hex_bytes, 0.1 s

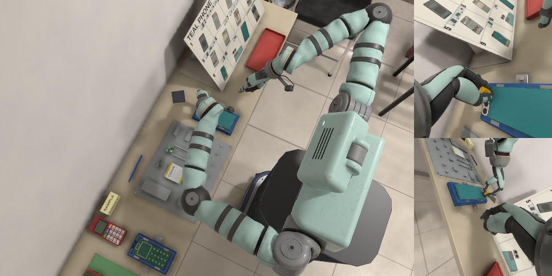R 171 1183 554, 0 100 0, -100 0 -7, 0, tips 27 68 76, 18 89 104, 4 34 54. L -14 1218 506, 0 100 1, 34 0 -94, 5, tips 13 -28 104, 20 -45 106, 5 -47 105. Base. Camera 1257, 0 96 29, 100 0 0

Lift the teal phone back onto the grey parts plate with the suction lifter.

8057FD7FD800800800FFF8008008008008008008008008008088057F1800800800FFF7F381A80D80A7F280D800800800800800800
